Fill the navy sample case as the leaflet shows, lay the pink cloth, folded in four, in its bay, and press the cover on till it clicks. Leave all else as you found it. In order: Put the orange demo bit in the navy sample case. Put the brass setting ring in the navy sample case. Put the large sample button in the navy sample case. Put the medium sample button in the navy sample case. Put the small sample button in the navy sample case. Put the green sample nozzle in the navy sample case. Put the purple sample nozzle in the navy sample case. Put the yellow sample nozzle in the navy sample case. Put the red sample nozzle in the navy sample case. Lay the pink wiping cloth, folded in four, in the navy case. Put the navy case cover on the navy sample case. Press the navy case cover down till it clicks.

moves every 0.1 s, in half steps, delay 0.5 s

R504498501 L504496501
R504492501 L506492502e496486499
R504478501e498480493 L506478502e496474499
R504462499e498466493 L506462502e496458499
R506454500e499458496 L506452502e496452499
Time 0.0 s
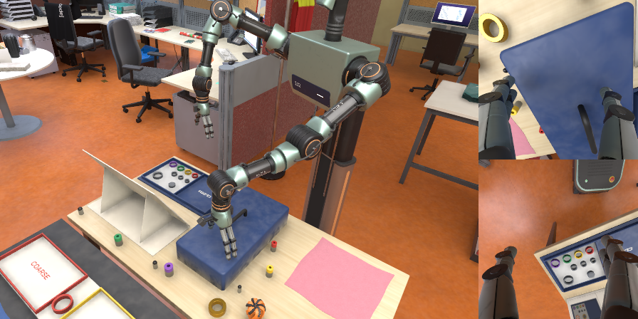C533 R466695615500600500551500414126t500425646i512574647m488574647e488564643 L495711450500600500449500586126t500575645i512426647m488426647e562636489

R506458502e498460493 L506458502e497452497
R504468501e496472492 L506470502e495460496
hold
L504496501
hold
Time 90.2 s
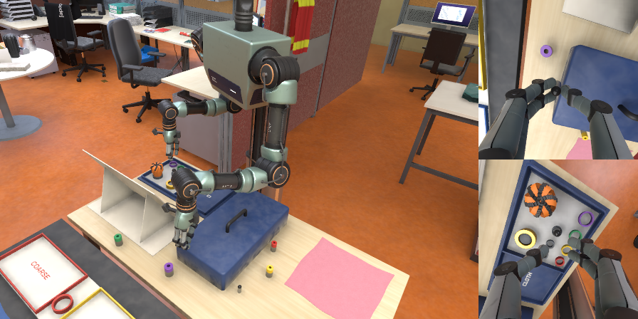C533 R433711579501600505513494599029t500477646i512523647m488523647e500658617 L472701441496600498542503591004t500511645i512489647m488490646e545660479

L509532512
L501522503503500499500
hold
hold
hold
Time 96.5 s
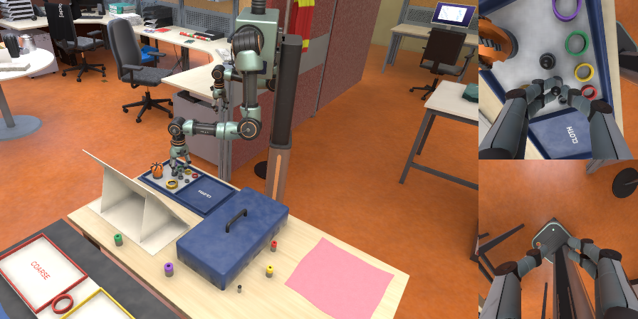C533 R484711705504600504574494567029t500477646i512523647m488523647e559658691 L443729573500600501587500550005t500511645i512489647m488490646e521661560

L502506501
L500508500
L500508500
L500508500
L501508503
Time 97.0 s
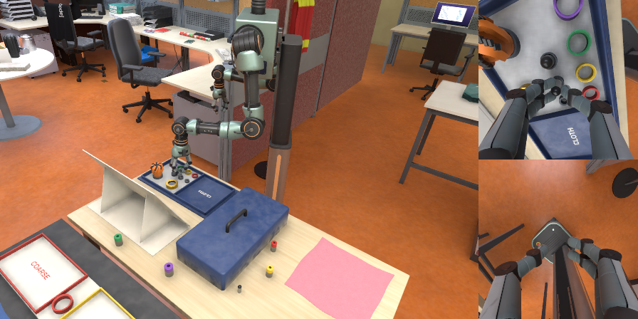C533 R484711705504600504574494567029t500477646i512523647m488523647e559658691 L443730573494600496586507550005t500511645i512489647m488490646e525661563

L501508503
hold
hold
hold
L500502500t500493497i500508497
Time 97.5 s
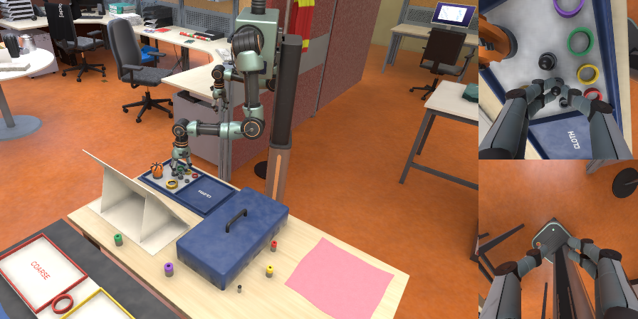C533 R484711705504600504574494567029t500477646i512523647m488523647e559658691 L443732573494600496586507550005t500511645i512489647m488490646e524662564

Lt500498499i500503499m500501499
L501500503t500501500i500499500m500499500
Lt500502500i500498500m500497500
Lt500503500i500496500m500496500
Lt500504500i500496500m500496500
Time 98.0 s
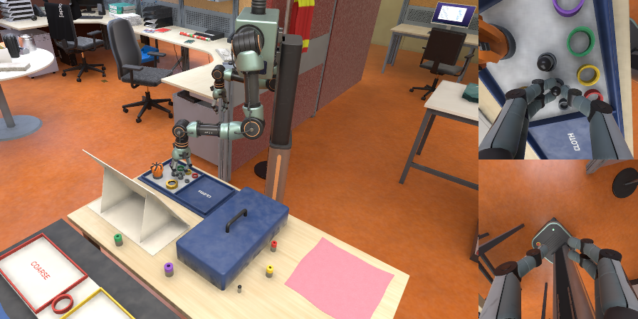C533 R484711705504600504574494567029t500477646i512523647m488523647e559658691 L443733573494600496586507550004t500511645i512489647m488490646e524662564

Lt500509500i500490499m500491500
Li500493499m500490500
Li500495500m500493501
Li500499500m500498500
hold
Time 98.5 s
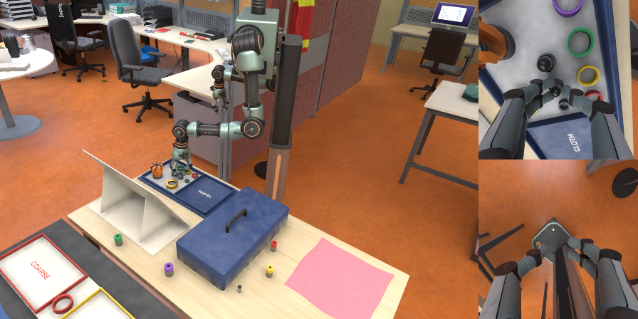C533 R484711705504600504574494567029t500477646i512523647m488523647e559658691 L443733573494600496586507550012t500515645i512485647m488486646e524662564

hold
L501478498m500501500
L500456500
L496442501
L486436497
L470434495501506498500
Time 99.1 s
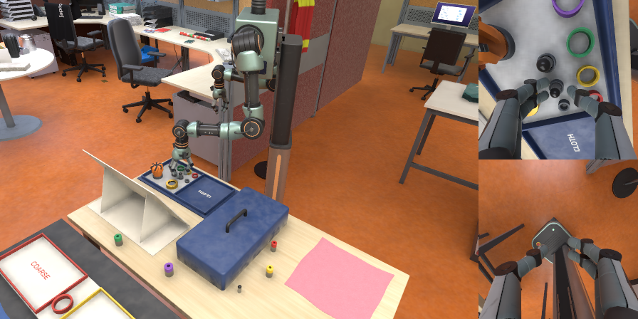C533 R484711705504600504574494567029t500477646i512523647m488523647e559658691 L443733573494600496586507550027t500522645i512479647m488478646e524662564

L455428496501512498500
L447430494501516496500
L449438494501516496500
L455448495501512496500
L461452497501510498500
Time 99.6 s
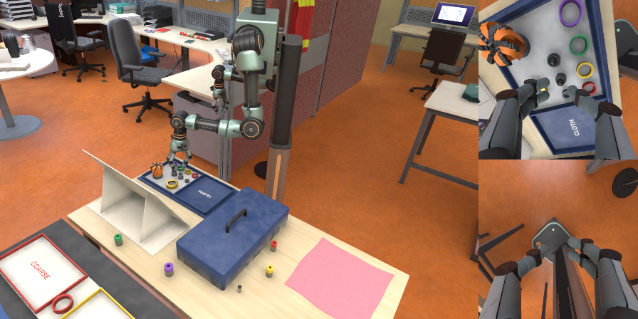C533 R484711705504600504574495567029t500477646i512523647m488523647e559658691 L440719573494600496587507548026t500522645i512479646m488479646e521661560

L471462498501508498500
L479470499500508500500
L490484498500504500500
hold
hold
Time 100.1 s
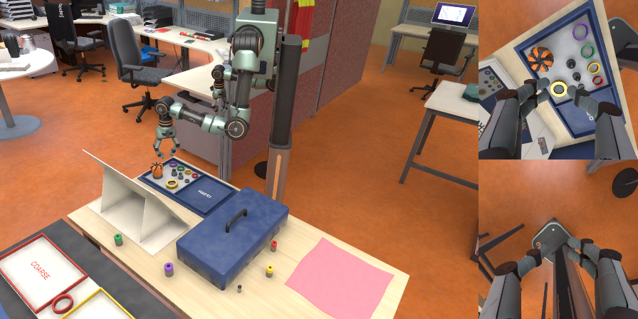C533 R483711705504600504574494567029t500477646i512523647m488523647e559658691 L426703572496600498593504537026t500522645i512479646m488479646e505660557

hold
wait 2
B500503505
B501508515
B502514526
B503520536
